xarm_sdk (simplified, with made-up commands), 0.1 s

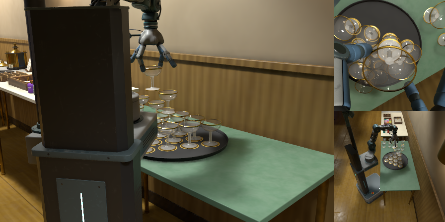R 557 10 1023, 1 1 -100, 86 -51 0, 83, tips 0 -51 158, 126 0 136, 0 52 158, -126 0 136. Base. Camera -918 -350 1227, 95 19 -26, 19 -98 -2
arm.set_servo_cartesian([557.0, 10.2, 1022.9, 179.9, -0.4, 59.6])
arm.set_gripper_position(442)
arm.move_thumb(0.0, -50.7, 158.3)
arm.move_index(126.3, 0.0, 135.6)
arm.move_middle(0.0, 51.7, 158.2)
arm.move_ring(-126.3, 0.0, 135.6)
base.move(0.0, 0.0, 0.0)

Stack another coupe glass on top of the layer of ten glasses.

arm.set_servo_cartesian([557.3, -41.8, 1028.2, 180.1, 0.0, 58.9])
arm.set_gripper_position(364)
arm.move_thumb(0.0, -44.9, 157.8)
arm.move_index(126.4, 0.0, 135.6)
arm.move_middle(0.0, 42.9, 157.0)
arm.move_ring(-126.4, 0.0, 135.6)
